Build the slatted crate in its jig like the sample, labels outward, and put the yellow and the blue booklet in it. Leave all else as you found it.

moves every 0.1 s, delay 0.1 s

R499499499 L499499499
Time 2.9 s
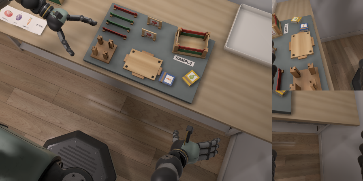C573 R552746280550575543586464463126t500425645i523574647m500574647r477574647e511682176 L447749382576548456442518420126t500576645i523426647m500426647r477426647e328726374

Ri500503499r500503499
Ri500511495r500511495
Ri500517491r500517491
Ri500521487r500521487
Ri500517489r500517489
Ri500512492r500512492
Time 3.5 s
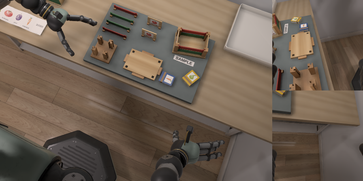C573 R552746280550575543586464463126t500425645i523592637m500574647r477592637e511682176 L447749382576548456442518420126t500576645i523426647m500426647r477426647e328726374

Ri500508494r500508494
hold
hold
B503500500
B510501500
B515501500
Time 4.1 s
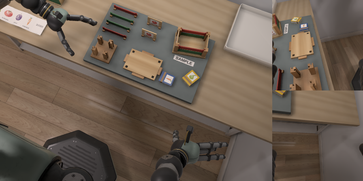C573 R553746281550575543586464463126t500424645i523602629m500574647r477602629e511682176 L447749383576548456442519420126t500576645i523426647m500426647r477426647e328726374

B512501500
hold
hold
hold
hold
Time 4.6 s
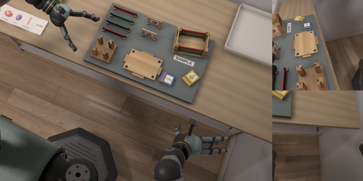C573 R554746285550575543586464463126t500424645i523602629m500574647r477602629e513682180 L449749387576548456442518420126t500576645i523426647m500426647r477426647e330726379

hold
hold
hold
hold
hold
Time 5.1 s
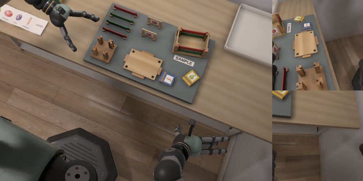C573 R554746285550575543586464463126t500424645i523602629m500574647r477602629e513682181 L449749387576548456442518420126t500576645i523426647m500426647r477426647e330726379

R497499500501500501500 L498499499501500500500
R493503511503501504500t500504500m500496500 L494499502504498501500t500496500i500504500m500504500r500504500
R488507522506503508500t500507500m500493500 L489498506508496502500t500493500i500508500m500508500r500508500
R481511531508503512500t500510500m500490500 L484498509513494504500t500490500i500510500m500510500r500510500
R475514537509503514500t500511500m500490500 L480497510517492505500t500489500i500510500m500510500r500510500
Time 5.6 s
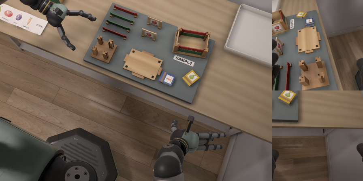C573 R551748292545576547587474459121t500430645i523603629m500568647r477603629e517683183 L446749389576553463445524420121t500571645i523432647m500432647r477432647e327725378

R472515539508503514500t500509500m500490500 L477497510518491506500t500491500i500510500m500510500r500510500
R471514538506503513500t500508499m500489499 L477497511519491507500t500492500i500511500m500511500r500511500
R470513538505502512500t500506499m500489499 L477497512519492507500t500494500i500511500m500511500r500511500
R469513538504502511500t500506500m500489500 L477497512519492508500t500494500i500511500m500511500r500511500
R467512537503501510500t500507500m500490500 L477498512519492509500t500493500i500511500m500511500r500511500
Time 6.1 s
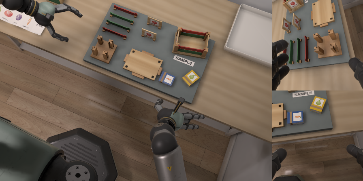C573 R535757313527579554588502453092t500442645i523603629m500552646r477603629e532695200 L434748396572569498454546424093t500559646i523448647m500448647r477448647e315719374

R466511535502501509500t500508500m500489500 L478498511518493509500t500492499i500511500m500511500r500511500
R465511535502500507500t500509500m500488500 L477498511518493510500t500491499i500512500m500512500r500512500
R464510535501500506500t500509500m500488500e512528559 L477498512519492511500t500491500i500512500m500512500r500512500e498488500
R463510534500500505500t500509499m500488500e508517560 L478498511518492511500t500490500i500512500m500512500r500512500e499483501
R462509534500500503500t500509500m500488500e504507562 L478499511517492511500t500490500i500512500m500512500r500512500e501479503
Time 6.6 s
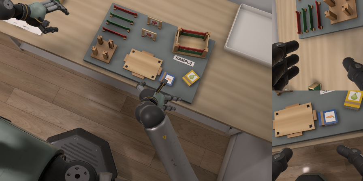C573 R516763334515581557586517452066t500452645i523603629m500536646r477603629e542713229 L422747404557575533454563437066t500548645i523465647m500465647r477465647e310713373

R461510531500500502500t500508500m500488500e500500561 L478499512517492512500t500490500i500512500m500512500r500512500e504479503
R460510531t500509500m500495500e495493563 L478500512517492513500t500490500i500512500m500512500r500512500e508477506
R460509531500499498500t500510500m500495500e491487566 L479500511516492513500t500489500i500506500m500506500r500506500e514477507
R459509531501499496500t500511500m500497500e485482568 L479501511516492513500t500488500i500506500m500506500r500506500e518473507
R460509531503500494500t500512500e478478568 L482503510514493513500t500488500i500504500m500504500r500504500e521463506
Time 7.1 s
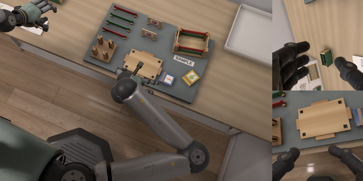C573 R494769352515581557587517453042t500464645i523603629m500524647r477603629e542711263 L409747412533570564447569451037t500534645i523479647m500479647r477479647e313701375

R461509531504499493500m500499500e469474568 L485503508511494511500t500487500e525457505
R461509531506499490500t500506498i500499501m500489497r500499501e459472569 L488505506508495508500t500496499e524467503
R462508532508499488500t500501500i500500499m500499500r500500499e448470569 L491506504506496506500t500493497i500505498m500505498r500505498e519479503
R464507533511498487500t500503500e439471563 L494504501t500498500i500501500m500501500r500501500e512491502
R468506532513497487500t500506499i500500499m500495499r500500499e434475554 Lt500496500e505496500
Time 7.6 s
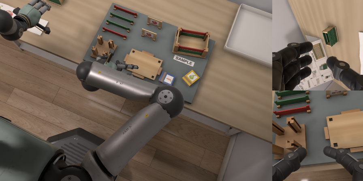C573 R474774370527571565589507456026t500474644i523601630m500517645r477601630e522697301 L402749417516561578440569458020t500522644i523485646m500485646r477485646e323683377

R475504524511497489500t500514496i500499501m500482493r500499501e444483538
R485502514508497493500t500501500i500504497m500503500r500504497e461489522 Li500501500m500501500r500501500
R494501506t500498501i500503498m500509502r500503498 Lt500491497i500505498m500505498r500505498
R499500500i500504496m500513504r500504496 Lt500498501i500499500m500499500r500499500
R500500498500500500500 Lt500500501i500498500m500498500r500498500
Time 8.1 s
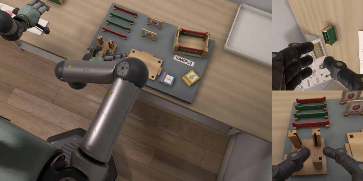C573 R465776381533556576592500460021t500479644i523600631m500518645r477600631e497688319 L401749417516561577441568458013t500517644i523486646m500486646r477486646e324682377

hold
hold
hold
R500499498
hold
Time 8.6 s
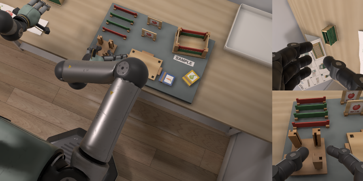C573 R464776381533556576592500460026t500477645i523602629m500521646r477602629e497688320 L401749417516561577441568458017t500518645i523483646m500483646r477483646e324682377

R501499497 L501498498
R501498497 L502498497
hold
hold
hold
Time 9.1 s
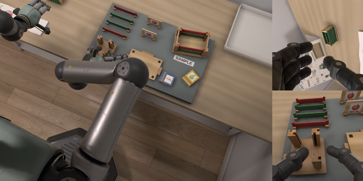C573 R465776380533556576592500460026t500477645i523602629m500521646r477602629e497688320 L402749416516561577441568458017t500518645i523483646m500483646r477483646e324682377

R499509499501501500500e493502504
R498519499501501501500t500501500m500499500e485502508
R498520499t500504500m500496500e488506507
R500515499
R501508498t500504500m500496500
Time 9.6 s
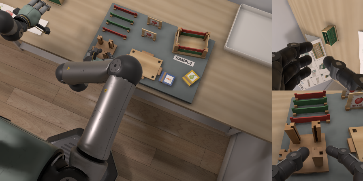C573 R464783381533556576591501459023t500479645i523603629m500519646r477603629e492689322 L402749417516561577441568458017t500518645i523483646m500483646r477483646e324682377

R501501498t500504500m500496500 L501498498
Rt500504500m500496500
Rt500505499i500499501m500493498r500499501
Rt500514494i500496504m500479490r500496504
Rt500522489i500494505m500466480r500494505
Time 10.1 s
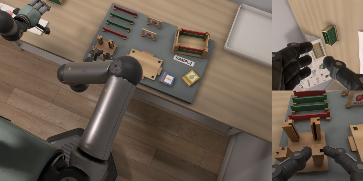C573 R464784381533556576591501460014t500483645i523602629m500515646r477602629e492691322 L402749416516561577441568458017t500518645i523483646m500483646r477483646e324682377

Rt500524487i500494505m500464478r500494505
Rt500524487i500494505r500494505
Rt500524488i500494505r500494505
Ri500493505r500493505
Ri500494504r500494504
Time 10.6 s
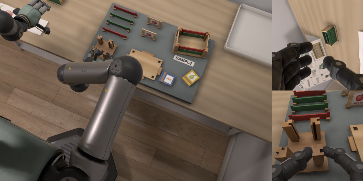C573 R464784381533556576591501460011t500485643i523594636m500514645r477594636e492691322 L402749417516561577441568458017t500518645i523483646m500483646r477483646e324682377

hold
Ri500495503r500495503
hold
Ri500495503r500495503
R499499499
hold
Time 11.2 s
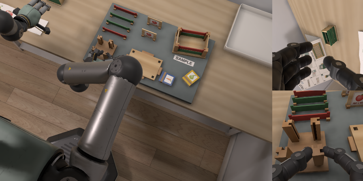C573 R464784381533556576591501460011t500485643i523586642m500514645r477586642e492691322 L402749417516561577441568458017t500518645i523483646m500483646r477483646e324682377

hold
hold
R500488498
R504477496e501478495
R519478490e515474487
R535486482e532480478
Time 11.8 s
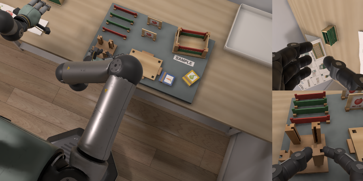C573 R465780381533556576591501460011t500485643i523584643m500514645r477584643e492686321 L402749417516561577441568458017t500518645i523483646m500483646r477483646e324682377

R544494478e546490470
R543502479e555505463
R534508483e550515464
R521510488e535518473
R509505494e519511484
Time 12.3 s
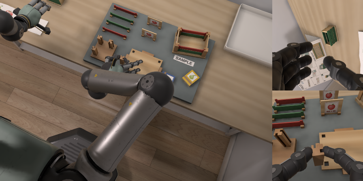C573 R485778371533556576591501459011t500485643i523584643m500514645r477584643e515684305 L402749416516561577440568458017t500518645i523483646m500483646r477483646e324682377

R501501498
hold
hold
hold
hold
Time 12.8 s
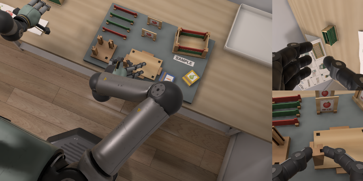C573 R488780370533556576591501460011t500485643i523584643m500514645r477584643e520687301 L402749417516561577441568458017t500518645i523483646m500483646r477483646e324682377

R500500499500502500500
R500502500499504499500
R499504501499505498500
R499504501499506497500
R499504500499505498500e480507520
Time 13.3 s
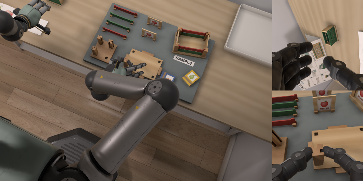C573 R488781371537556574589499455011t500485643i523584643m500514645r477584643e517690305 L402749416516561577440568458017t500518645i523483646m500483646r477483646e324682377

R499504499500503499500e485498512
R500504498e492498506
R500505498
R500504499
R500504499
